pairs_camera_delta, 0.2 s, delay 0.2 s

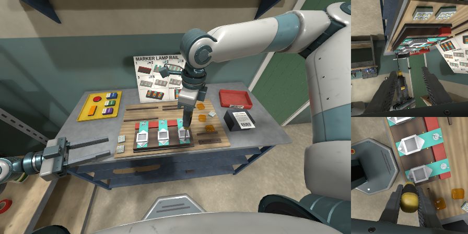R 47 14 467, -2 67 74, 34 -69 64, 29. L -272 113 456, 86 -15 48, -45 -67 59, 54. Base. Camera 574, 0 -66 -75

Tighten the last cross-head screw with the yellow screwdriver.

R: position x=+2 y=+3 z=+1 rotation rx=+0.0 ry=+38.7 rz=+44.2 grip=-8 | L: position x=+0 y=+0 z=+0 | base forward=+0 left=+0 turn_left=+0.0
